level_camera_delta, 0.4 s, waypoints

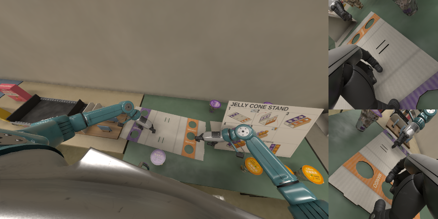R 224 621 222, -13 99 3, -95 -13 27, 23, tips 15 22 104, 16 77 107, 6 44 74. L -110 655 316, 0 100 1, -96 -1 29, 40, tips 15 -10 118, 15 -86 118, 6 -43 74. Base. Head 19 53. Camera 666, 0 80 60, 100 0 0

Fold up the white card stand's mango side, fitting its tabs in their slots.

R503537499503500511505t501495502i500500500m500500500 L500509498500500502509t501503500i499487501m500500500 B500500500
